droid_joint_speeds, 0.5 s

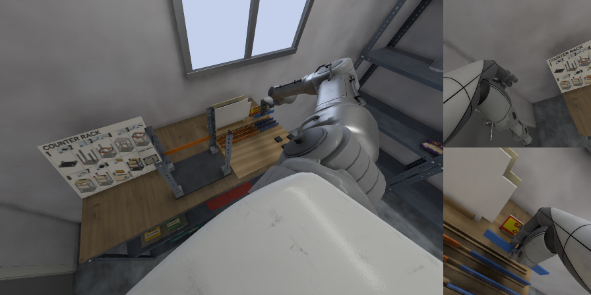R joints 35 82 -79 60 135 -12 -28, 509 -793 923, 4 -1 -100, 96 -26 4, 0, tips 17 42 134, 25 57 135, 6 57 135, -11 56 131. L joints 44 95 -8 120 90 -87 42, 536 440 1434, 0 0 -100, -100 0 0, 104, tips 9 10 133, 25 -112 135, 7 -113 135, -11 -113 131. Torso joints 901. Base. Head -42 53. Camera 110 -51 1591, 44 -40 -80, -67 -74 0

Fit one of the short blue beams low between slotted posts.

[0.04, 0.06, -0.06, 0.10, -0.02, 0.03, 0.05, 1.00, -0.002, 0.000, 0.000, 0.000, 0.000, 0.000, 0.000, 0.000, 0.000, 0.000, 0.000, 0.000, 0.00, 0.00, 0.00, 0.00, 0.00, 0.00, 0.00, 0.00, 0.000, 0.000, 0.000, 0.000, 0.000, 0.000, 0.000, 0.000, 0.000, 0.000, 0.000, 0.000, 0.000, 0.000, 0.000, 0.000, 0.00, 0.00]
